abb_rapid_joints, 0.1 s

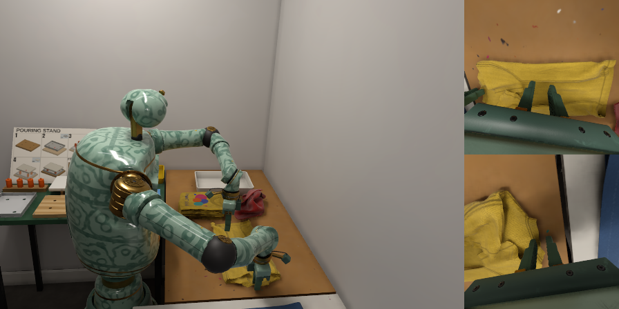R joints 84 45 -99 96 -119 77 31, 492 -208 18, 0 15 -99, -1 -99 -15, 19. L joints 101 22 -105 106 115 -83 93, 423 32 107, -4 -11 -99, 24 96 -12, 26. Torso joints 301. Base. Camera 164 -1227 878, 19 92 -34, 98 -17 7
T_ROB_R: MoveAbsJ [84.5,45.1,-98.9,96.1,-118.9,77.2,30.5], vmax, fine, tool0;
T_ROB_R: g_MoveTo 19.0;
T_ROB_L: MoveAbsJ [101.0,21.5,-104.9,106.1,114.6,-82.7,93.4], vmax, fine, tool0;
T_ROB_L: g_MoveTo 26.5;
Set_torso [301.2];
Set_base [0.0,0.0,0.0];

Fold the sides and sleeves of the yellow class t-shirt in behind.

T_ROB_R: MoveAbsJ [86.1,43.7,-100.7,96.1,-121.4,80.0,31.8], vmax, fine, tool0;
